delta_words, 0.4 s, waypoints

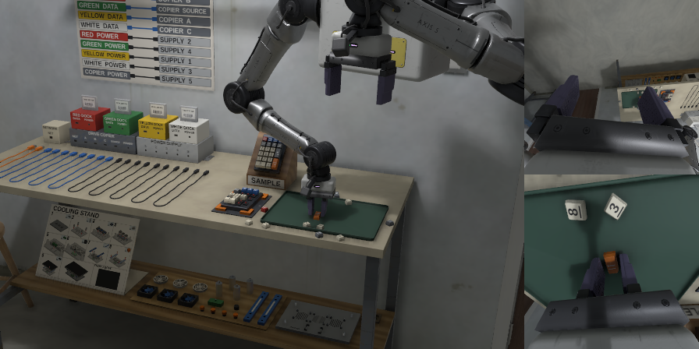R 173 771 1751, 0 100 0, -96 0 26, 27. L 175 263 1125, 0 100 0, -79 0 62, 94. Base. Camera 800, 0 35 94, 100 -1 0

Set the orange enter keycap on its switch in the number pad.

R right 1 down 10 tipaway 0 close 13 L right 0 B500500500
